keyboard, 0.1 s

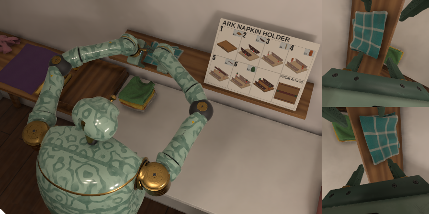R 39 1266 1260, 12 83 55, 31 -56 77, 68. L -70 1263 1300, 32 82 47, -30 56 -77, 68. Base. Camera 1648, 0 78 62, 100 -1 0

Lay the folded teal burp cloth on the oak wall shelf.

R> r1 L> r1 s1
